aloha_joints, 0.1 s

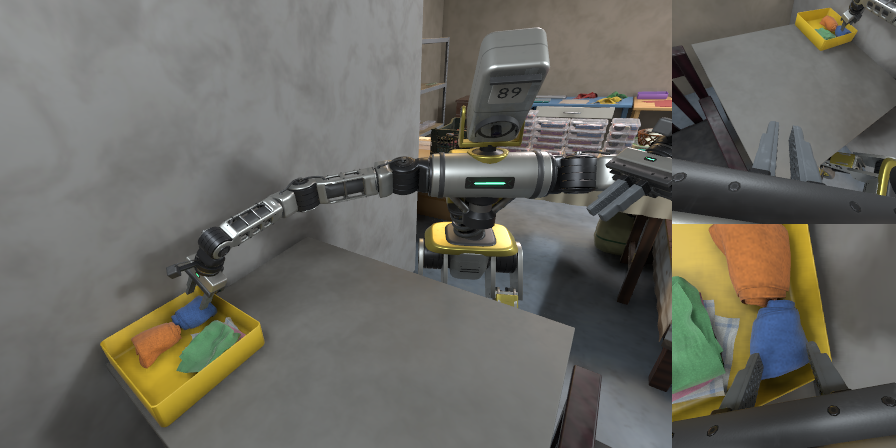R joints 74 74 -75 49 58 -74 2, 395 -754 89, -1 -52 -86, -38 -79 48, 50. L joints 116 74 -80 125 126 -64 -10, 354 142 348, 29 -71 -64, -92 -38 0, 14. Torso joints 337. Base. Camera 982 -187 637, -86 -23 -45, -22 97 -8
[2.020, 1.283, -1.389, 2.183, 2.202, -1.114, -0.168, 0.13, 1.287, 1.297, -1.317, 0.857, 1.017, -1.295, 0.027, 0.46, 0.337, 0.000, 0.000, 0.000]

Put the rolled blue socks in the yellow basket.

[2.020, 1.283, -1.389, 2.184, 2.202, -1.114, -0.167, 0.13, 1.300, 1.318, -1.302, 0.892, 1.029, -1.314, 0.031, 0.46, 0.337, 0.000, 0.000, 0.000]
